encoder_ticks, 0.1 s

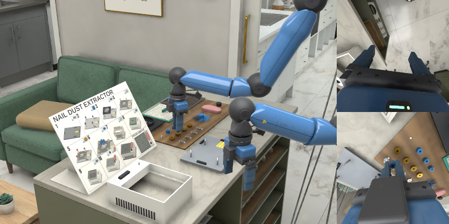R joints 38 19 81 0 -100 -36, 451 -508 78, 0 0 -100, -4 -100 0, 16. L joints -22 24 88 0 -111 22, 532 31 154, 0 0 -100, 0 100 0, 94. Torso joints 829. Base. Camera 1209 930 864, -41 -82 -40, -89 45 -2
2482,2263,2971,2046,911,1641,16,1795,2316,3047,2048,780,2301,94,829,0,0,2048

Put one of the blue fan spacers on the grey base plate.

2457,2173,3118,2043,850,1653,8,1795,2316,3047,2048,780,2301,94,829,0,0,2048
